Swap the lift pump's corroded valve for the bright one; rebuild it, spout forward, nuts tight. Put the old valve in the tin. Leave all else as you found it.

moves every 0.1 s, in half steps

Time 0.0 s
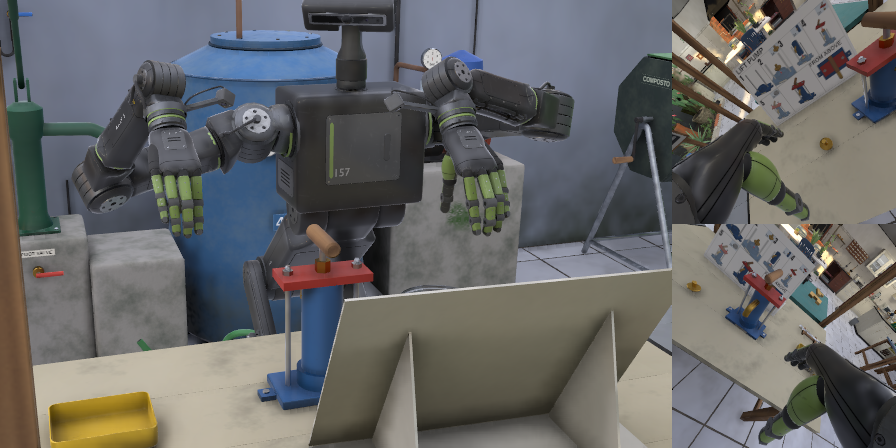C517 R441597580500600500534500406096t515488623i521606624m504606625r487607622l472604602e394600640 L550595580500600500466500594096t515512623i521394624m504394625r487393622l472396602e598569653

R501496502 L502498504
R502492504 L502494504
R502482504e500486500 L501482502e497484499
R502468504e499470503 L501466502e497468499
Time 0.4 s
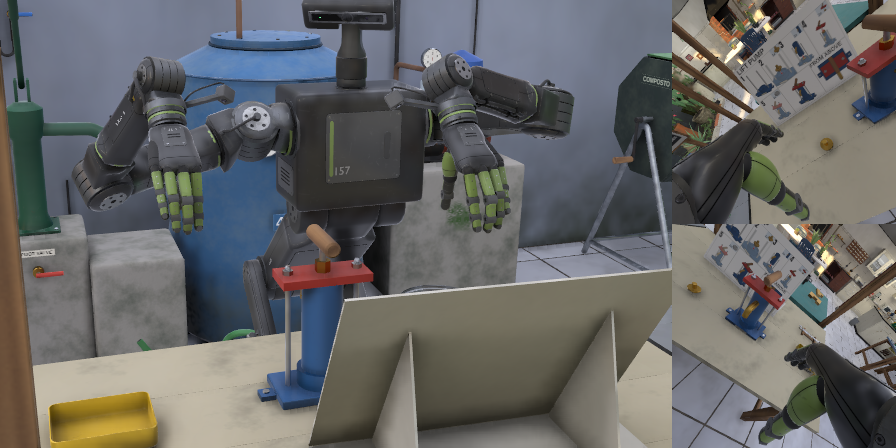C517 R441595580500600501534500406096t515488623i521606624m504606625r487607622l472604602e394599640 L550594580500600500466500594096t515512623i521394624m504394625r487393622l472396602e598567653

R501454502e500456500 L501452502e497456499
R501444502e502452495 L502446504e496454500
R501454502e503460496 L502454504e497460499
R502458504e500462500 L500458504e497462499
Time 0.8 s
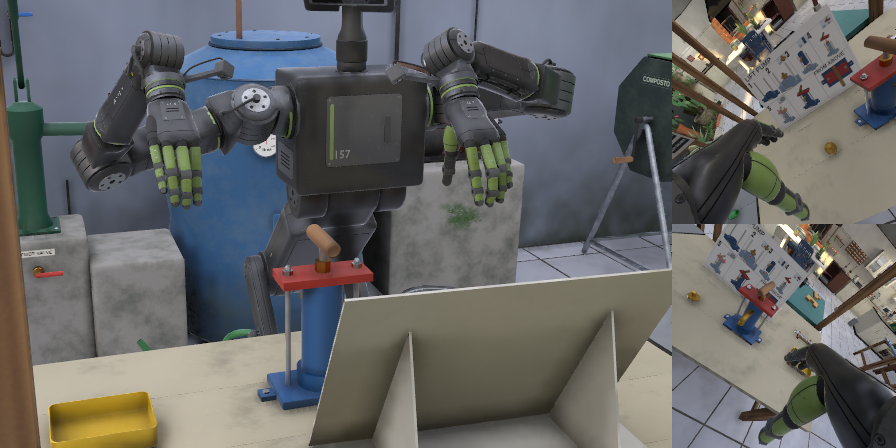C517 R441584580500600501534500406096t515488623i521606624m504606625r487607622l472604602e395590640 L550583581500600500466500594096t515512623i521394624m504394625r487393622l472396602e597558653

R502460504e500464500 L499462503e497464499
R502462504e500466500 L501464502e497466499
R501462502e500466500 L502464504e499466498
R501462502e501464502 L502462504e499464498
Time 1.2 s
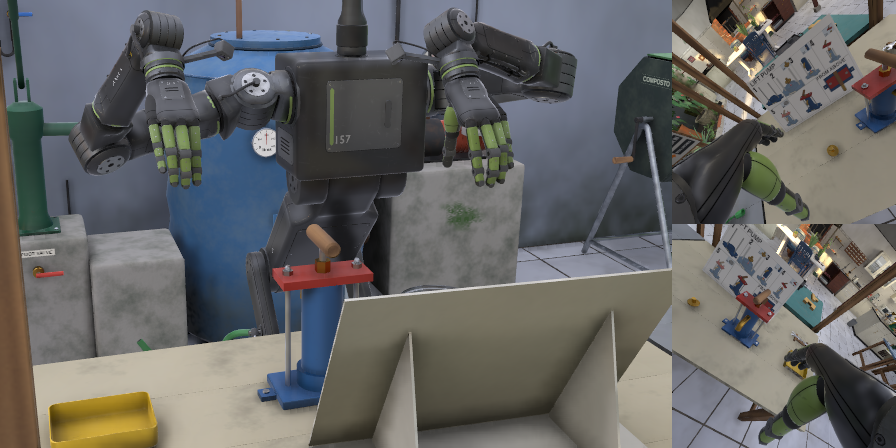C517 R441576580500600500534500406096t515488623i521606624m504606625r487607622l472604602e395582640 L550575581500600500466500594096t515512623i521394624m504394625r487393622l472396602e597550653

R502456504e501460502 L502456504e499458498
R502454504e499456503 L501456502e499456498
R502460504e497458506 L501462502e499458498
R502476504e497472506 L502476504e499472498
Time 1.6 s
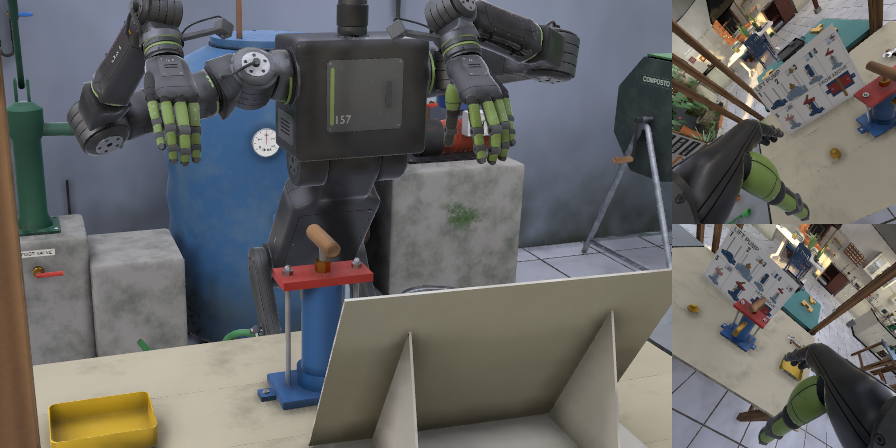C517 R441568580500600500534500406096t515488623i521606624m504606625r487607622l472604602e394573640 L550567580500600500466500594096t515512623i521394624m504394625r487393622l472396602e598541653

hold
hold
hold
hold
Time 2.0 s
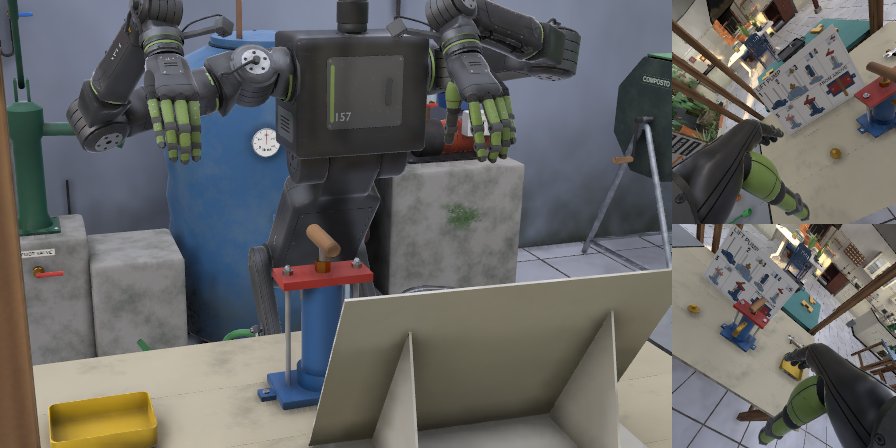C517 R441568580500600500534500406096t515488623i521606624m504606625r487607622l472604602e394572641 L550566580500600500466500594096t515512623i521394624m504394625r487393622l472396602e598540653

hold
R501496502
L497498504499500503500
L492502502499498507500
L488506502499498514500e502504499
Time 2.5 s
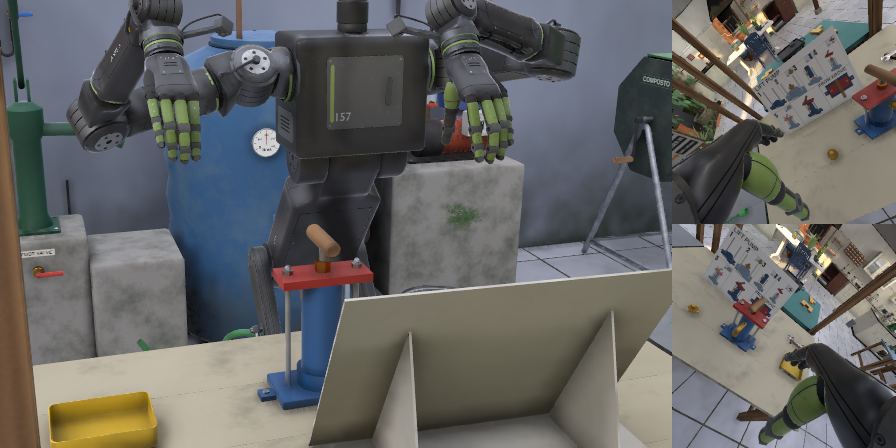C517 R441568580500600500534500406096t515488623i521606624m504606625r487607622l472604602e394571641 L548567580497600500465499594096t515512623i521394624m504394625r487393622l472396602e598540653

L480508501500496521500e502506499
L472510504501494527500e505510502
L466510505500492534500e508512502
L460510506502490542500e511516503
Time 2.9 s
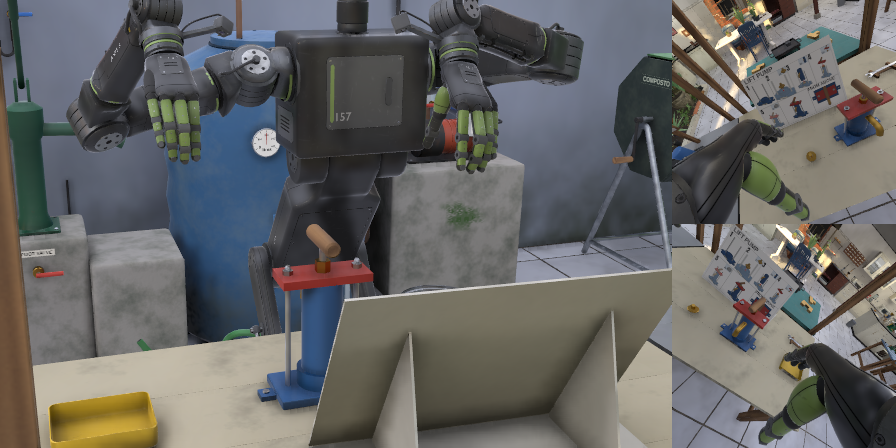C517 R441568580500600500534500406096t515488623i521606624m504606625r487607622l472604602e394571641 L542569580479598499462493592096t515512623i521394624m504394625r487393622l472396602e599542653

L455510509505488547500e511516503
L448506510509484554500e511518503
L447500511512480560500e511520503
L445494512515478567500e514524504
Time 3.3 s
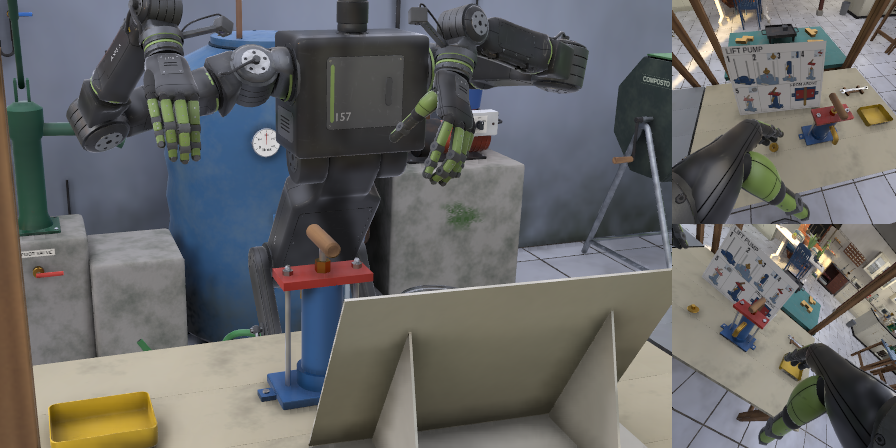C517 R441568580500600500534500406096t515488623i521606624m504606625r487607622l472604602e394571641 L528570582438579500459468585096t515512623i521394624m504394625r487393622l472396602e602546654

L444488514520476571500e514528504
L447480515527472576500e514528506
L453472514534470579500e515526508
L459464513541466585500e520528512
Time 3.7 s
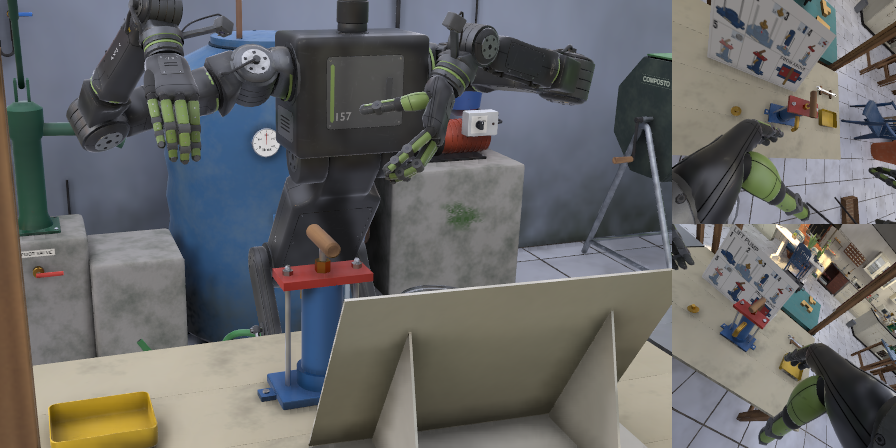C517 R441568580500600500534500406096t515488623i521606624m504606625r487607622l472604602e394571641 L517565584408540497469435569096t515512623i521394624m504394625r487393622l472396602e606552656

L469458510547464588500e518530513
L481452503556464590500e518534513
L496450497563466591500e519534515
L510448493569466595500e517534514
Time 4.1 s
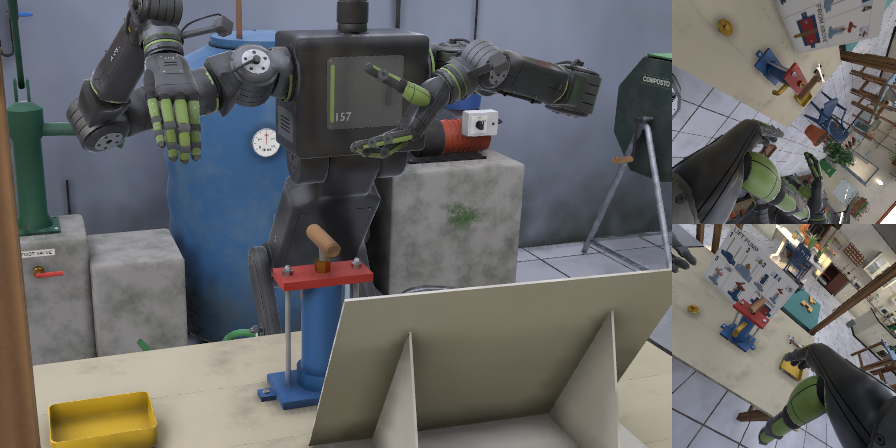C517 R441568580500600500534500406096t515488623i521606624m504606625r487607622l472604602e394571641 L512553583405481474511406532096t515512623i521394624m504394625r487393622l472396602e610558659

L525458487575466596500e518540517
R502496504 L540464481581468600500e519534519
L548472476584472600500
L537454471576478595500
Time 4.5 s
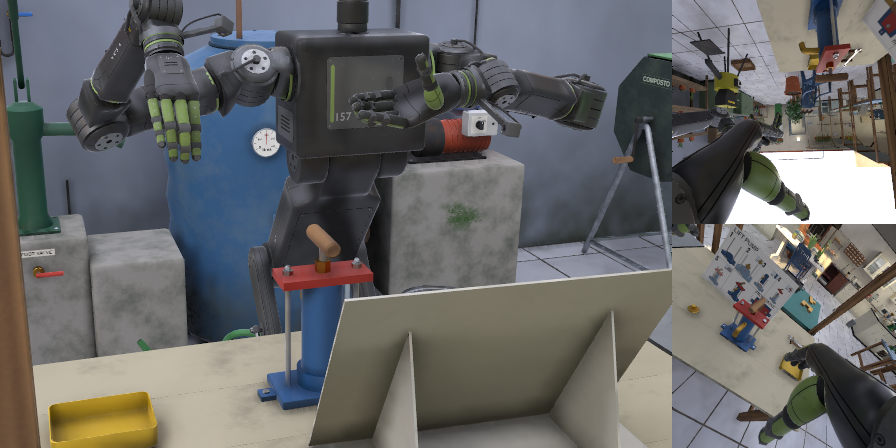C517 R441568580500600500534500406096t515488623i521606624m504606625r487607622l472604602e394571641 L522544576450452428578439487096t515512623i521394624m504394625r487393622l472396602e614565663

L520434469569484590500
L510428467565486587500
L511442467566486585500
L516458466567486582500e484460483
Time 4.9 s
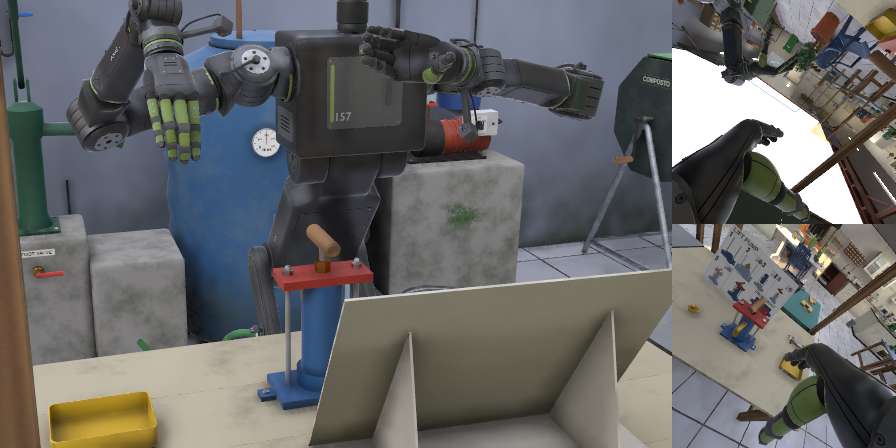C517 R441568580500600500534500406096t515488623i521606624m504606625r487607622l472604602e394571641 L526531567485474405598507483096t515512623i521394624m504394625r487393622l472396602e612560661

L520474466568484579500e482466487
L521492471568482575500
L517506477568482572500
L514518483567480569500e484466491
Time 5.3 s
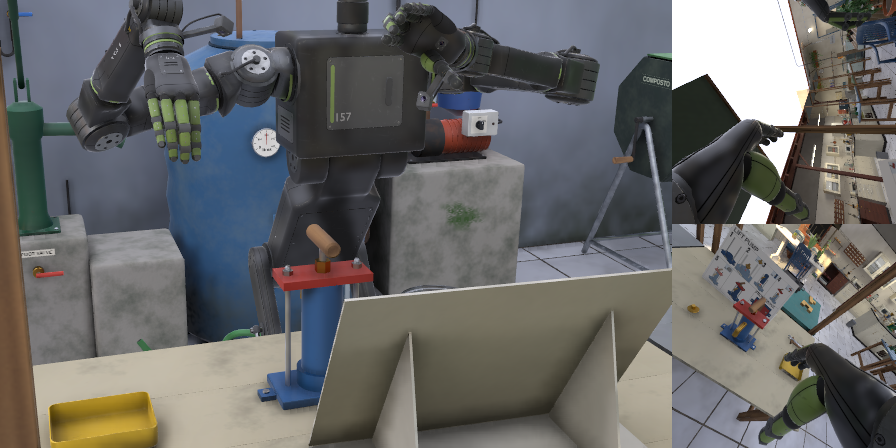C517 R441568580500600500534500406096t515488623i521606624m504606625r487607622l472604602e394571641 L530533560499522402579560513096t515512623i521394624m504394625r487393622l472396602e609552658

L510526490565478565500e481464490
L511532499562476560500e482464492
L525532505558470553500e489472497
L542530511551464545500e496484500
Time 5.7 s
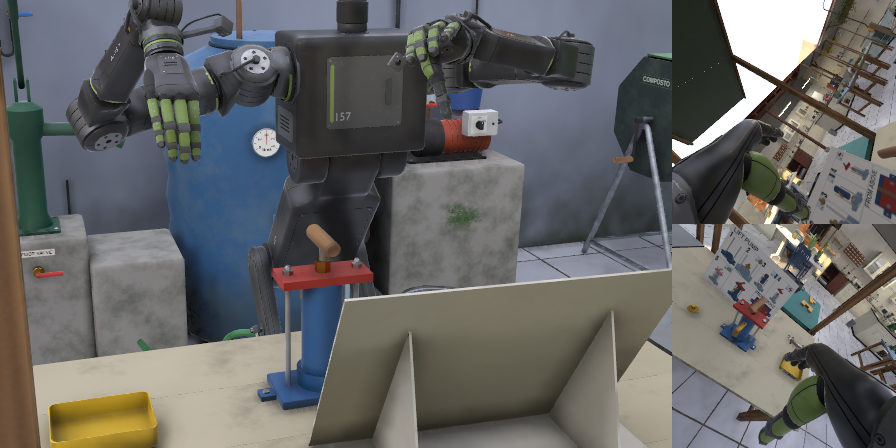C517 R441568580500600500534500406096t515488623i521606624m504606625r487607622l472604602e394571641 L534541560499562421542572556096t515512623i521394624m504394625r487393622l472396602e606545657

L549538519550464541500e501492502
L544560526553466540500e504498503
L533574532554468537500e499504498
L526580536554470532500e500502500
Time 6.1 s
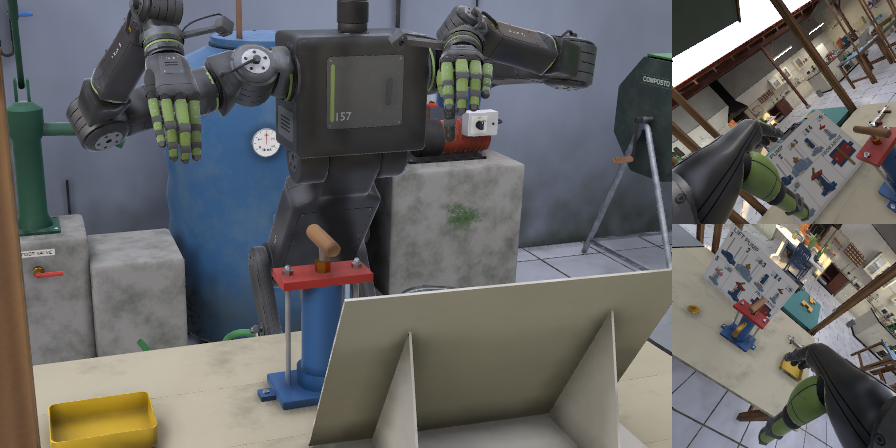C517 R441568580500600500534500406096t515488623i521606624m504606625r487607622l472604602e394571641 L542554565495584446509554584096t515512623i521394624m504394625r487393622l472396602e607545658

L521572539549472528500
L518560542544474522500
L515552544539476518500e500502500
L511542542535480515500e497494499
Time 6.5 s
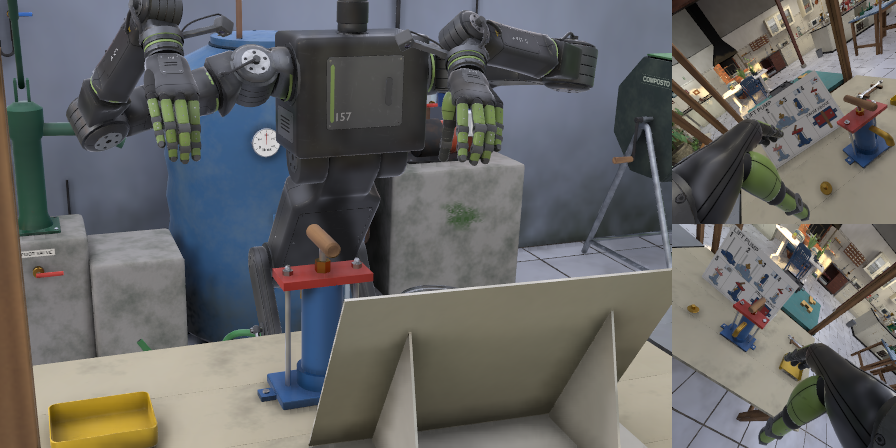C517 R441568580500600500534500406096t515488623i521606624m504606625r487607622l472604602e394571641 L545570576485596478482520596096t515512623i521394624m504394625r487393622l472396602e608546658

L508534536529482512500e496498497
L507526530524486507500e496500497
L504520525519490506500
L505512518514492504500
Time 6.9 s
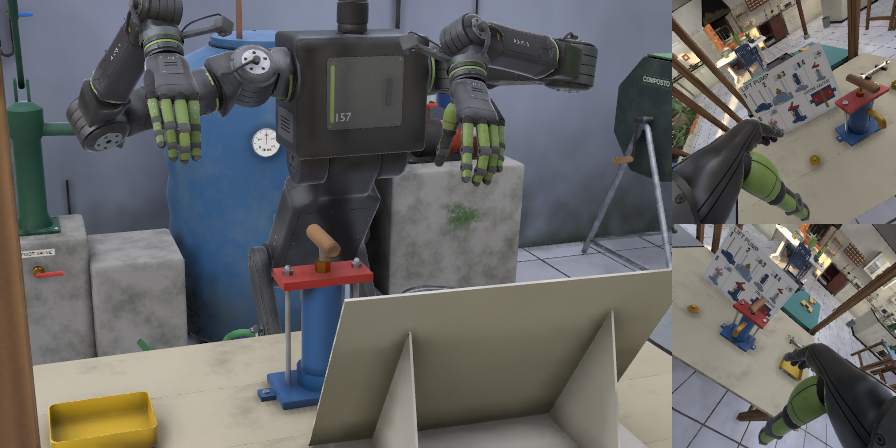C517 R441568580500600500534500406096t515488623i521606624m504606625r487607622l472604602e394571641 L546576582481598492472502596096t515512623i521394624m504394625r487393622l472396602e608546658

L504504512
L502500508
L502498504500500500500
hold
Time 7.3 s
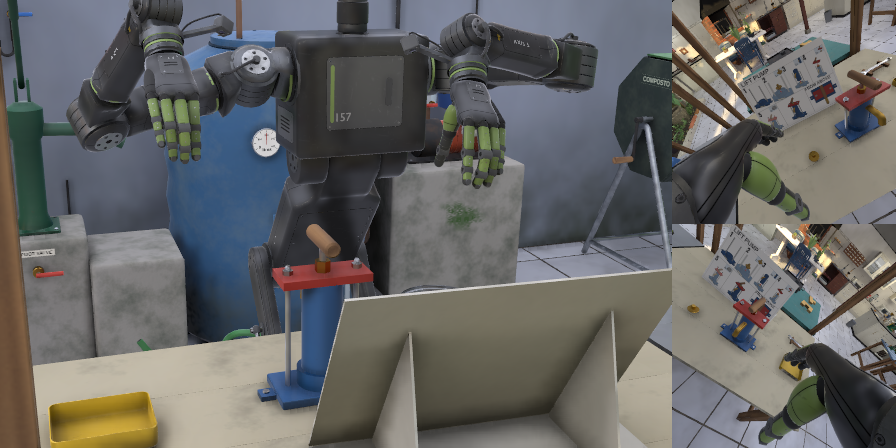C517 R441568580500600500534500406096t515488623i521606624m504606625r487607622l472604602e394571641 L546576583480598494471500596096t515512623i521394624m504394625r487393622l472396602e608547658

hold
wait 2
L501496506
hold
hold
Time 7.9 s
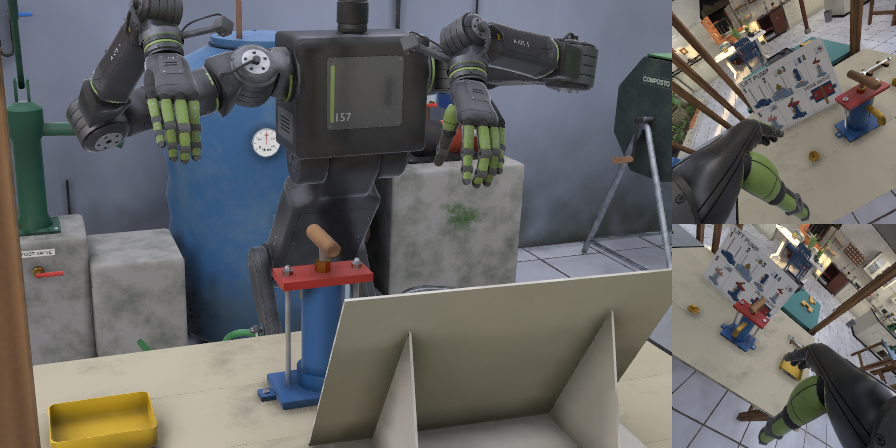C517 R441568580500600500534500406096t515488623i521606624m504606625r487607622l472604602e394571641 L546576583480598494471500596096t515512623i521394624m504394625r487393622l472396602e608546658

L502496504
hold
hold
B502497500
B507489501
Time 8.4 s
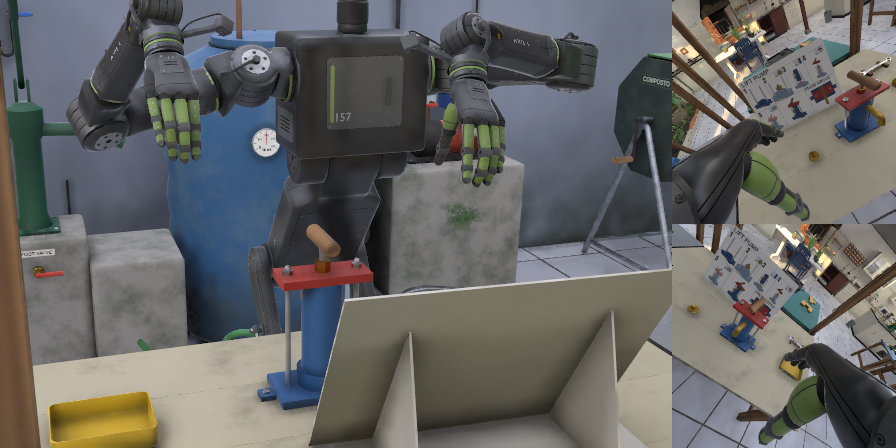C517 R441567580500600500534500406096t515488623i521606624m504606625r487607622l472604602e394571640 L546576583480598494471500596096t515512623i521394624m504394625r487393622l472396602e608546658

B515478502
B522467503
B528458503
B532451503
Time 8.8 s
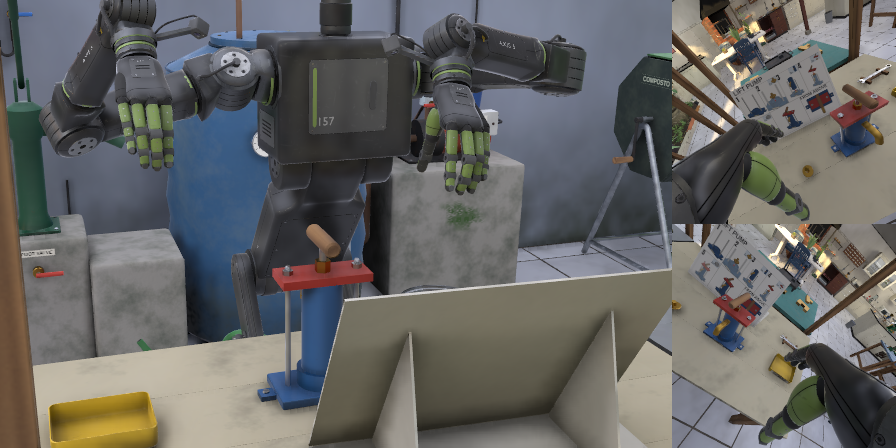C517 R431568564500600500535500406096t515488623i521606624m504606625r487607622l472604602e385571627 L536576569480598493470500595096t515512623i521394624m504394625r487393622l472396602e599546646

B534448504
B534449504
B531453504
B527459503
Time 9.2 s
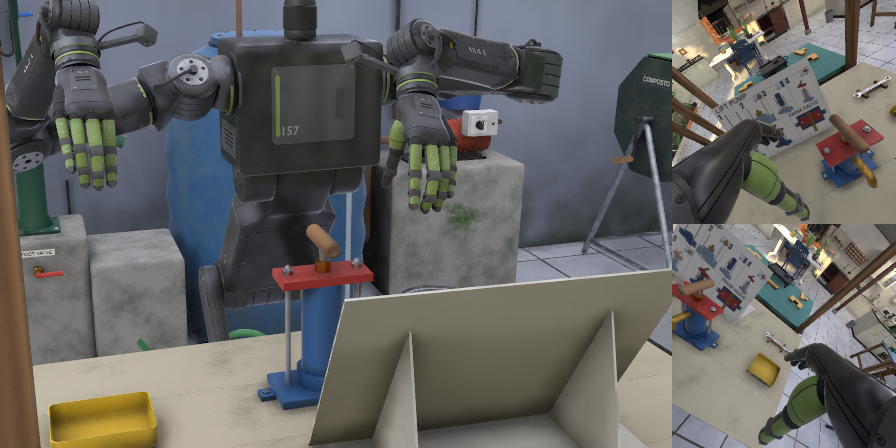C517 R417568542500600501536501407096t515488623i521606624m504606625r487607622l472604602e371571605 L522576548481598494469500595096t515512623i521394624m504394625r487393622l472396602e584546626

B522467503
L504496507 B514478502
B507489501
hold
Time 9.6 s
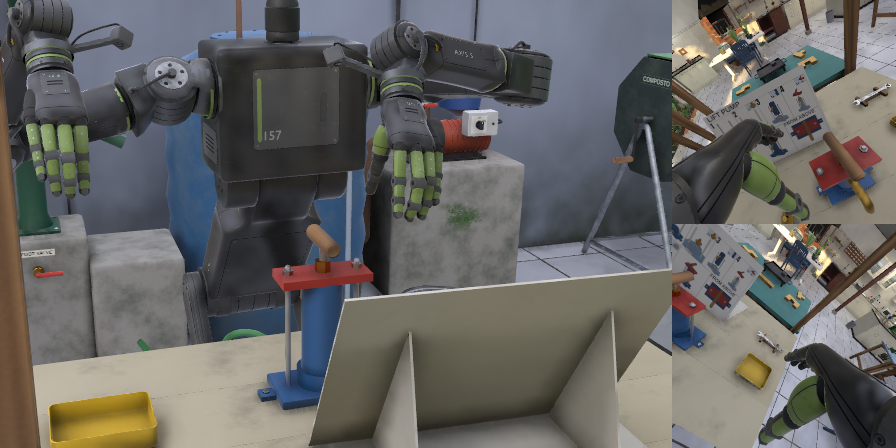C517 R412568534500600501536501407096t515488623i521606624m504606625r487607622l472604602e364571594 L517576540481598494468500595096t515512623i521394624m504394625r487393622l472396602e578546618

hold
hold
hold
hold
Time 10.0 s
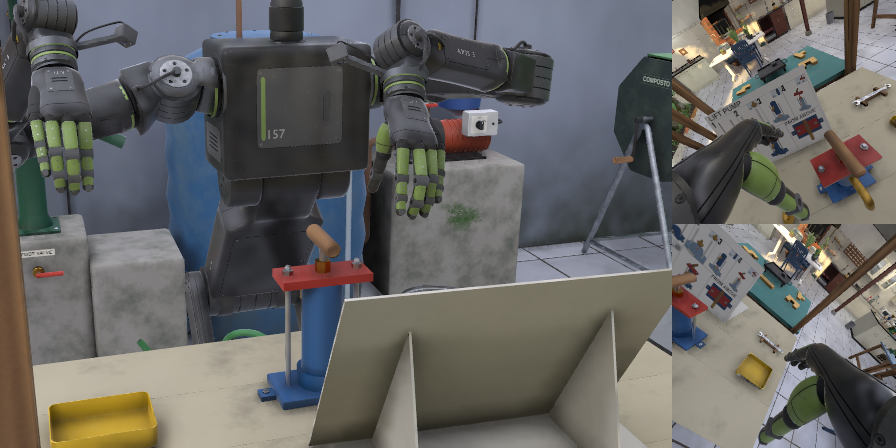C517 R413568535500600500536500407096t515488623i521606624m504606625r487607622l472604602e364571594 L518576541480598493469500595096t515512623i521394624m504394625r487393622l472396602e578546617

hold
hold
hold
hold
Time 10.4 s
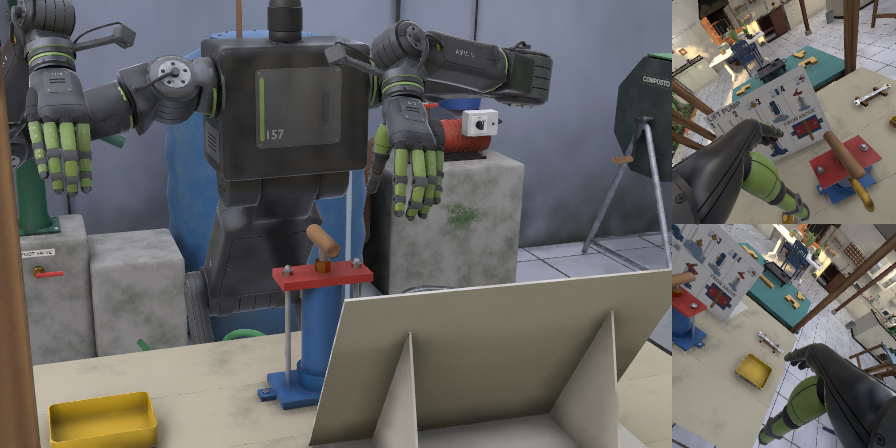C517 R413568535500600500536500407096t515488623i521606624m504606625r487607622l472604602e364571594 L518576541480598493469500595096t515512623i521394624m504394625r487393622l472396602e577546617

hold
Li499500500m500504500
Li498500500m500524497r500516501l500505503
Li496500500m501551480r500544493l502529507
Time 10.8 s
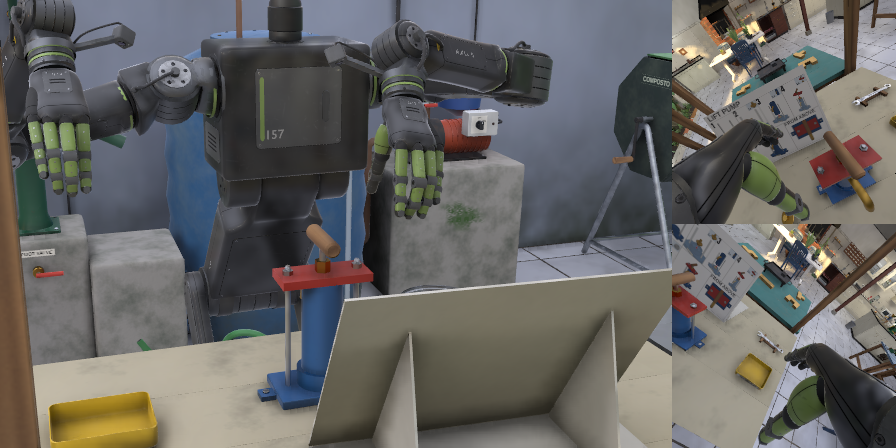C517 R413568535500600501536500407096t515488623i521606624m504606625r487607622l472604602e364571594 L518576541480598493469500595095t515512623i520394624m504409624r487402623l472398604e577546617

Li495500500m502556456r502563465l507558492
Lm502536456r503549448l507560463
Lm501513472r502521456l504535452
Lr501504479
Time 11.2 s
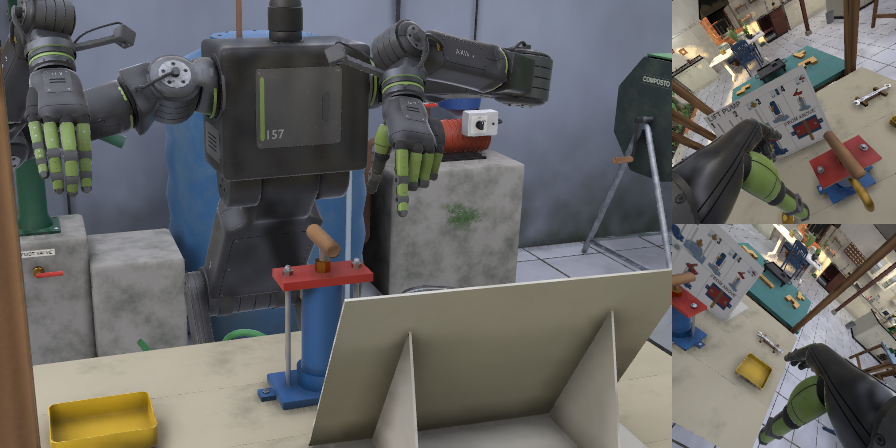C517 R413568535500600500536500407096t515488623i521606624m504606625r487607622l472604602e364571594 L518576541480598493468500595071t515512623i515396624m506456579r490459572l479463567e577546617

Lm500501495l500499489
Lr500500498l501500498
Ri499500500m500496500 Lr500499497l501500498
Ri497500500m500476497r500484501l500495502 Lr500499497l501500498
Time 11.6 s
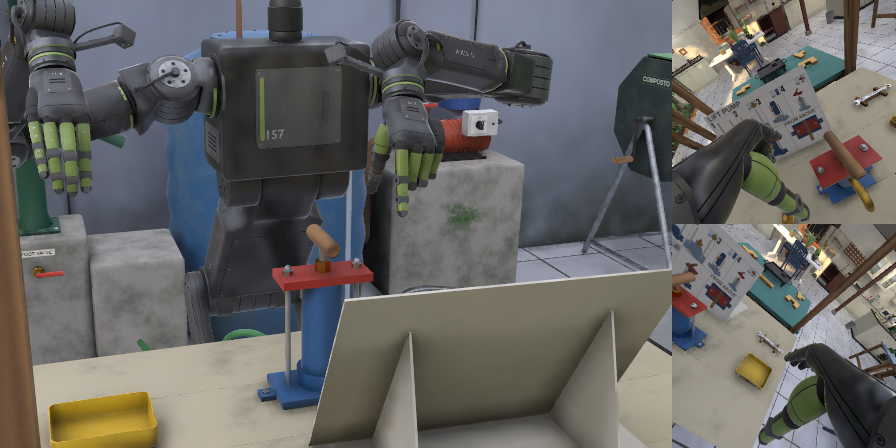C517 R413568535500600500536500407096t515488623i521606624m504604625r487606622l472604602e364571594 L518576541480598493468500595071t515512623i515396624m506457575r490459568l479462561e577546617

Ri496500500m501449480r500456492l502471507 Lr500500498
Ri495500500m502444456r502437465l506442492 Ll500499499
Rm502464456r503451448l507441464 Lr500500499
Rm501487472r502477456l505465455
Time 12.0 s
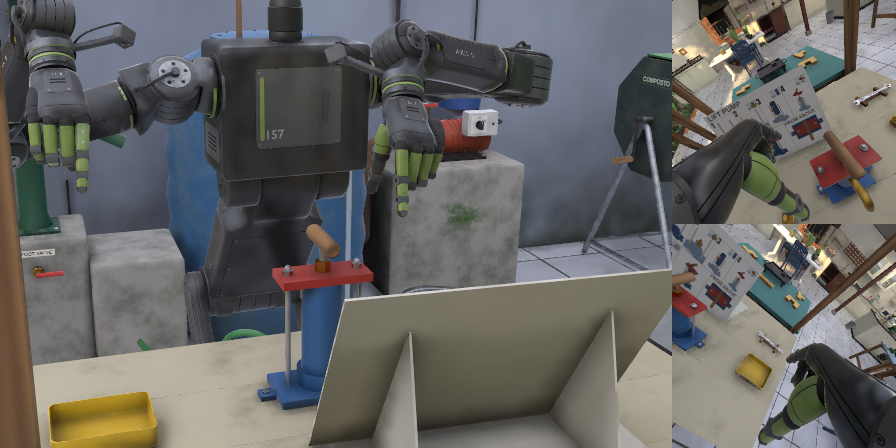C517 R413568535500600500536500407072t515488623i515605624m506545582r490540581l479540584e364571594 L518576541480598493469500595071t515512623i515396624m506457575r490460567l479461559e577546617

Rr501496479l501492465
Rm500499495l500500488
Rr500500498l501500498
Rr500501496l501500497
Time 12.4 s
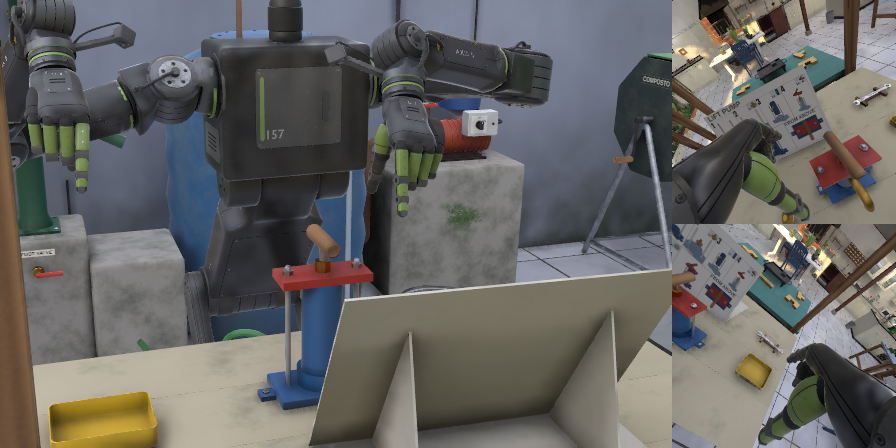C517 R413568535500600500536500407072t515488623i515605624m506544575r490539570l479538563e364571594 L518576541480598493469500595071t515512623i515396624m506457575r490460566l479461559e577546617

Rl500501497
Rr500500498
hold
hold
hold
Rr500501500
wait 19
R513500502500502500500t500511501i500484500 L499500503500502500500t500489501i500512501
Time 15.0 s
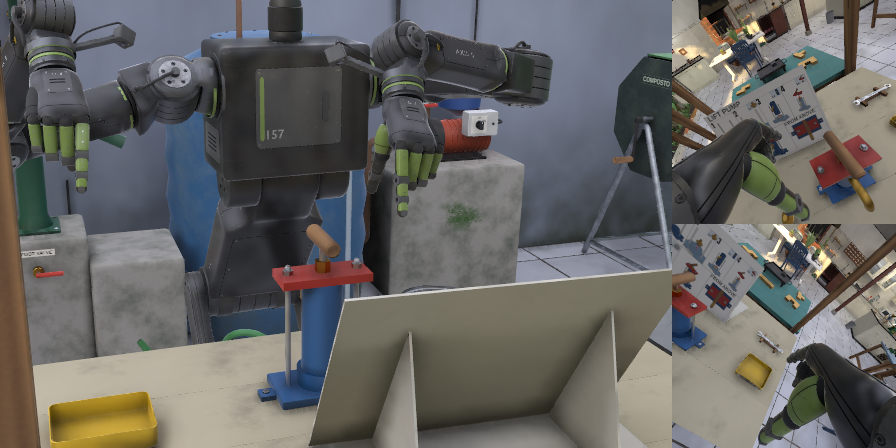C517 R413568535500600500536500407071t515488623i515605624m506544575r490540566l479539560e364571594 L518576541480598493469500595071t515512623i515396624m506457575r490460566l479461559e577546617

R528504501501506497500t500512501i500483498e503492494 L499500503498506501500t500488501
R551508498503512496500t500513501i500485495e514494479 L499504503497510499500t500487501i500512500
R568510495503516496500t500510497i501486483e535506459 L499506503496514497500t500490497i500510490
R586514495503520494500t500511491i501488486e547506448 L496508502497520499500t500489490i500512484
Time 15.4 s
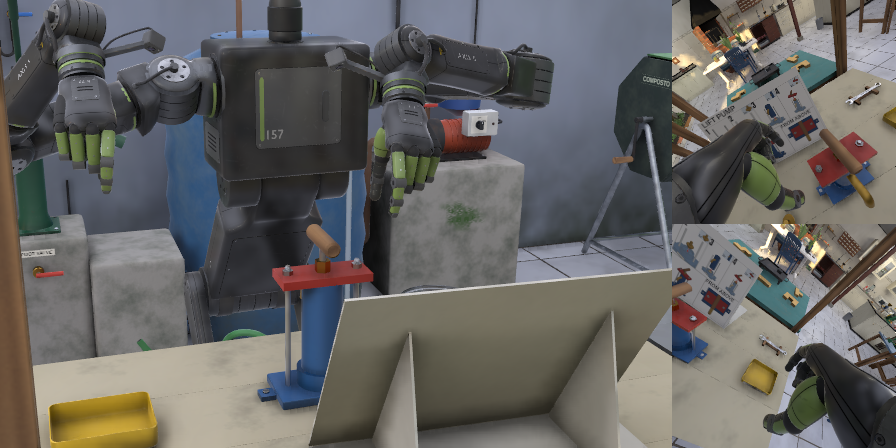C517 R424571534503600503527502404042t515505623i516580614m506543575r490540566l479539560e368571589 L517577541481598493477502597045t515495623i515415621m506457575r490460566l479461559e578548617

R595516494503522494500t501513483i501490490e546496450 L496508500496522500500t501487483i501511484
R596518493503524494500t501509485i501491497e550492450 L494510501496520500500i501509490
R595518494502524492500t501510490i502489499e558494451 L493506504495520498500t500489491i501510497
R596520496504524491500t501510497i501495500e558490453 L493508504495522498500t500489496i501511499
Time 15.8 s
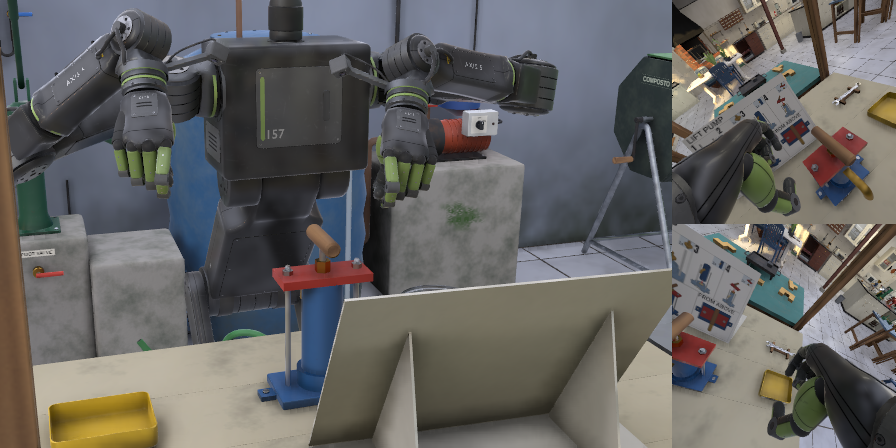C517 R445576531509599505509504400023t517518607i518568608m506543575r490540566l479539560e379570578 L516580540481598493493505600024t516482607i517428608m506457575r490460566l479461559e580550618

R595518494504522491500t501511499i501495500e562482455 L495508503496522500500t501490499i501505500
R595518494503522494500t500504500i500498500e561480458 L495508503496522500500t502491500i501505500
R595520494503522494500t500504498i501492497m500500498r500500498l500500498e569482460 L496506500495520498500t500500499i501504498m500500499r500500499
R591520496502522492500t500501500i500499500m501500500r500499500l501500500e570480465 L494512501496520500500t500503500i500503500m500499500r500501500
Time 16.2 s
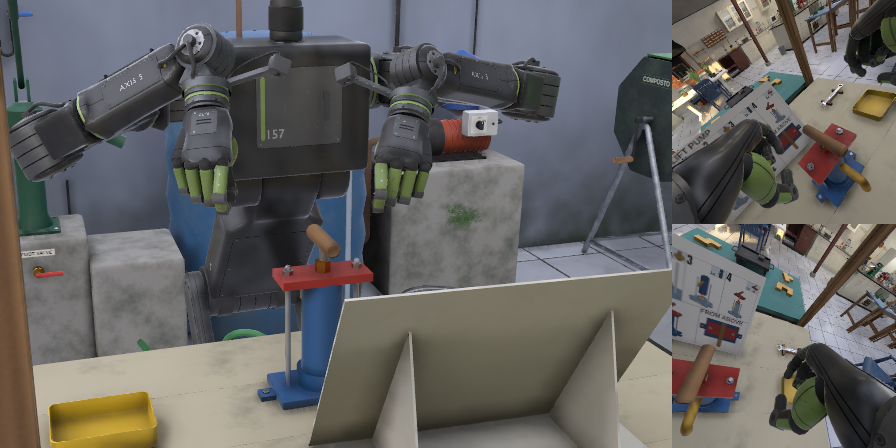C517 R465580529515599507492508401012t517526606i518563606m506543573r490540565l478539559e393566569 L514582540481598493509509599013t517474606i518435607m506457574r490460566l479461559e581553619

R585520497502520492500t500503500m500500501r500499500e566488471 L492512502496518500500t500500499m500499500
R568526500502516495500i499501501m500500501r500500501l500500501 L489518501497514499500t500498500m500500501
R554528503503510496500t501506497i501493497m500500498r500501498l500500499 L485520497497510499500t500496500
R536532508501506497500t501501500i499500500m500500499r500501500l500499500 L480530497t500496499i501505498m500500499r500499499
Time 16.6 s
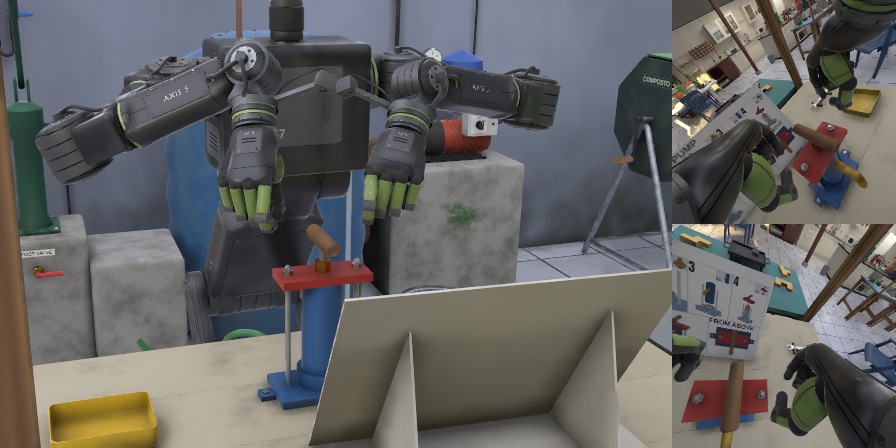C517 R478586529519598507483510402009t517529606i518563607m506543574r490540566l479539559e405566564 L512586539480598493518510598012t517473606i517435608m506456575r490460566l479461559e581556619

R525532509l500500501 L479532495t501490496i502511495m500500497r500500497l500500497
R519528510i499504502m500500501r500500501l500500501 L480528497t500499499i500502499m500500499r500499500l500501500
R516522509m500500501 L486522499t500501501i499496502m500500501r500500501l500500501
R510512506t499500500 L493514499
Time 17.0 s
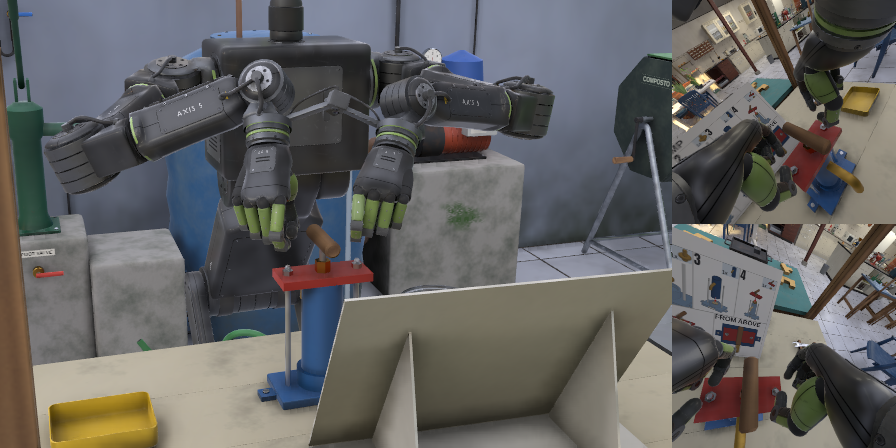C517 R483593530520598507482510402010t518529606i518564608m506543574r490540566l479539560e408570564 L508593538480598493518510598007t517469605i518438607m506456573r490460566l479461559e579560617

R505504504 L496506502
R502500504 L499500503
L499498503
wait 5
R500496504
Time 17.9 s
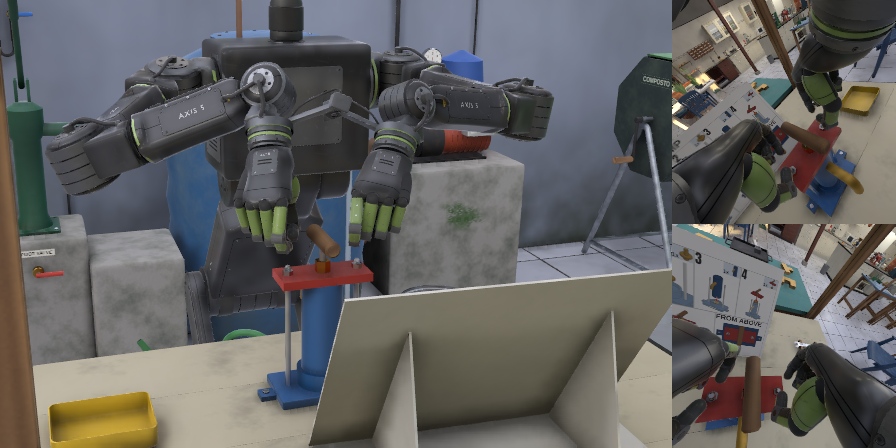C517 R483593530520598507482510402009t517529606i518564608m506543574r490540566l479539560e409570564 L507593538480598493518510598009t517470606i518436608m506456574r490460566l479461560e578560617

hold
hold
hold
R500506504 L502510504
R499514503 L502522504
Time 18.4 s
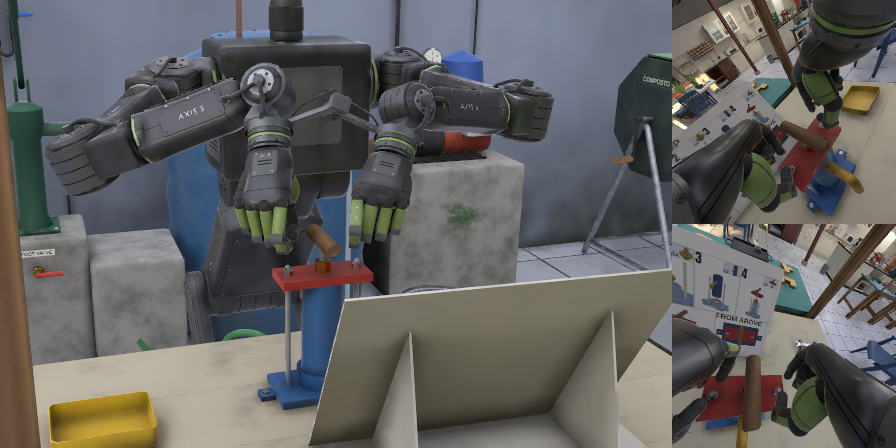C517 R483594531520598507482510402009t517529606i518564608m506543574r490540566l479539560e409570564 L507595538480598493518510598009t517470606i518436608m506456574r490460566l479461560e578561617

R497526504 L500530504
R497530504500502500500 L500530504
R497530504 L500524504
R499524503 L502514504t500495500i501505500
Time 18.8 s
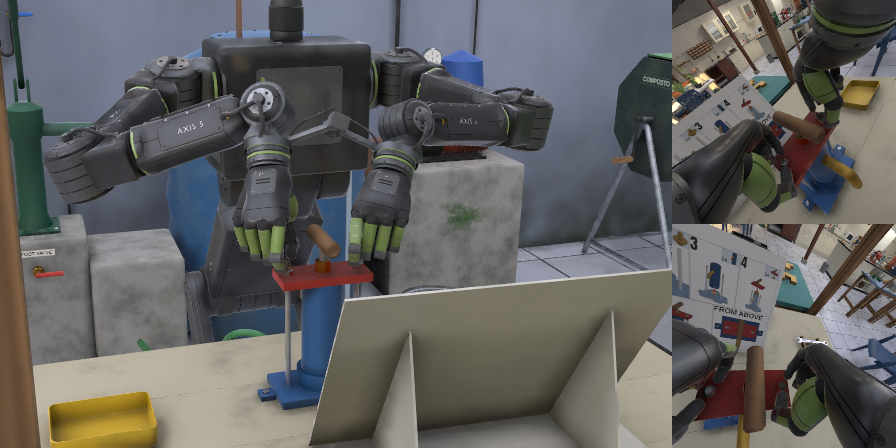C517 R483601531519598507481510402009t517529606i518564608m506543574r490540566l479539560e407574565 L507601538480598493518511598009t517470606i518436608m506456574r490460566l479461560e578564617

R499516503 L501506502
R501510502 L501502502i501505500
R501504502 Li500505500
Li500505500
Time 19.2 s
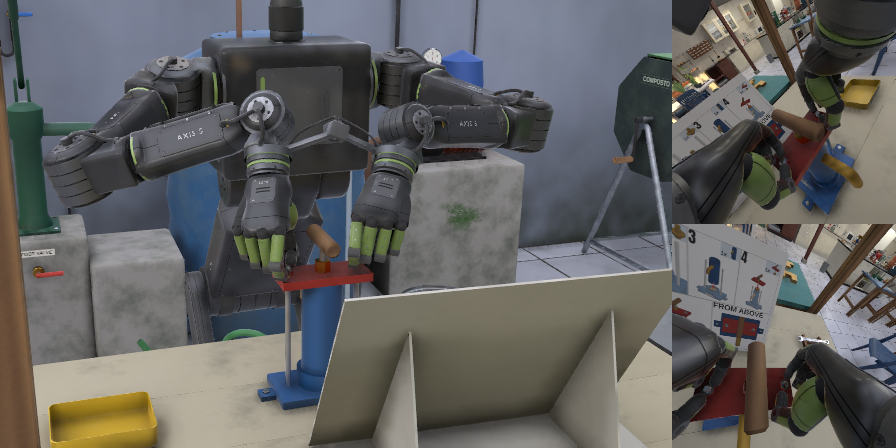C517 R483603531519598506481510402009t517529606i518564608m506543574r490540566l479539560e407575565 L507602538480598493518511598002t517466606i518441608m506456574r490460566l479461560e578565617

Lt500503500i500501499
Rt500505500i500495500 Lt501500499i501503498m500500499r500500499l500500499
Lt501499498i501503497m500500497r500500497l500500498
Ri501495500 Lt501497499i501505498l500500497
Lt500497499m500500497r500500497
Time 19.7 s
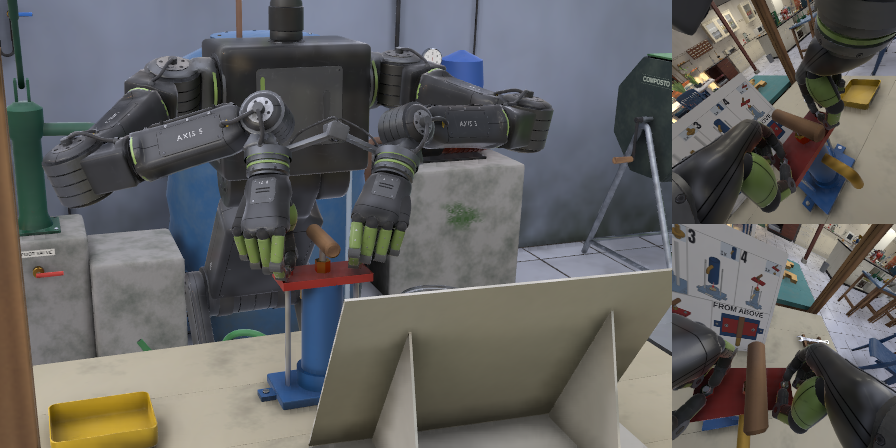C517 R483603530519598507481510402004t517533606i518561608m506543574r490540566l479539560e407575565 L507602538480598493518510598002t518466605i519442608m506456572r490460565l478461558e578565617

Rt500501500i500500499 Lt500496499i501506498m500500497r500500497l501500498
Rt500498500i500499499 Lt500495498i501507497m500500497r500500497l501499498
Rt500499499i500496498m500500499r500500499l500500499 Lt500494497i501508496m500500497r500500497l501499498
Rt501502497i501493497m500500497r500500497l501500497 Lt500493497m500500497l500500498
